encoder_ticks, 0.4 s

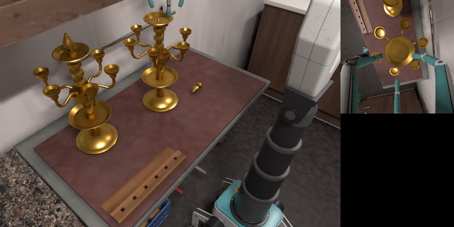R joints 117 13 -96 97 116 -87 122, 508 85 433, 0 1 -100, 77 -64 0, 98, tips 0 -55 199, 48 28 200, -48 28 200. Torso joints 533. Base. Camera -116 705 791, 50 -51 -70, -71 -70 1
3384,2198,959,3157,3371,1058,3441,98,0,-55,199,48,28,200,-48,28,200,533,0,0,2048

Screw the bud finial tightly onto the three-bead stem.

3381,2406,878,3404,3321,1166,3656,64,0,-36,199,32,18,200,-33,18,200,533,0,0,2048
